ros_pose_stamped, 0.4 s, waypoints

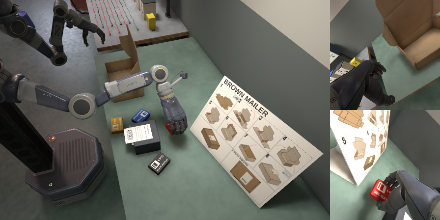R 690 -392 97, 0 0 -100, 26 -96 0, 50, tips 16 15 124, 21 80 125, 4 80 125, -13 79 121, -27 77 109. L 418 265 142, 0 0 -100, -100 0 0, 73, tips 15 -3 124, 21 -91 125, 4 -91 125, -13 -91 121, -27 -92 108. Base. Camera 483 -892 838, 19 61 -77, 95 -30 0
right_pose: {position: {x: 0.6904, y: -0.3924, z: 0.0968}, orientation: {x: 0.991, y: 0.133, z: 0.002, w: 0.001}}
right_gripper: {position: 0.0499}
right_thumb: {thumb_x: 0.0158, thumb_y: 0.0150, thumb_z: 0.1243}
right_index: {index_x: 0.0208, index_y: 0.0800, index_z: 0.1253}
right_middle: {middle_x: 0.0037, middle_y: 0.0798, middle_z: 0.1254}
right_ring: {ring_x: -0.0128, ring_y: 0.0793, ring_z: 0.1214}
right_little: {little_x: -0.0274, little_y: 0.0771, little_z: 0.1091}
left_pose: {position: {x: 0.4181, y: 0.2649, z: 0.1418}, orientation: {x: -0.707, y: 0.708, z: -0.001, w: 0.000}}
left_gripper: {position: 0.0730}
left_thumb: {thumb_x: 0.0146, thumb_y: -0.0027, thumb_z: 0.1242}
left_index: {index_x: 0.0212, index_y: -0.0906, index_z: 0.1254}
left_middle: {middle_x: 0.0038, middle_y: -0.0908, middle_z: 0.1253}
left_ring: {ring_x: -0.0128, ring_y: -0.0909, ring_z: 0.1213}
left_little: {little_x: -0.0272, little_y: -0.0923, little_z: 0.1079}
base: {forward: 0.0000, left: 0.0000, turn_left: 0.000}

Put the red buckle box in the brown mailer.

right_pose: {position: {x: 0.6889, y: -0.3792, z: 0.1283}, orientation: {x: 0.991, y: 0.133, z: 0.001, w: 0.000}}
right_gripper: {position: 0.0353}
right_thumb: {thumb_x: 0.0155, thumb_y: 0.0275, thumb_z: 0.1227}
right_index: {index_x: 0.0208, index_y: 0.0728, index_z: 0.1247}
right_middle: {middle_x: 0.0038, middle_y: 0.0758, middle_z: 0.1246}
right_ring: {ring_x: -0.0125, ring_y: 0.0776, ring_z: 0.1218}
right_little: {little_x: -0.0274, little_y: 0.0774, little_z: 0.1091}
left_pose: {position: {x: 0.4183, y: 0.2652, z: 0.1416}, orientation: {x: -0.707, y: 0.708, z: -0.001, w: 0.000}}
left_gripper: {position: 0.0733}
left_thumb: {thumb_x: 0.0147, thumb_y: -0.0034, thumb_z: 0.1241}
left_index: {index_x: 0.0211, index_y: -0.0908, index_z: 0.1253}
left_middle: {middle_x: 0.0038, middle_y: -0.0904, middle_z: 0.1253}
left_ring: {ring_x: -0.0120, ring_y: -0.0910, ring_z: 0.1213}
left_little: {little_x: -0.0272, little_y: -0.0922, little_z: 0.1081}
base: {forward: -0.0001, left: 0.0001, turn_left: 0.000}
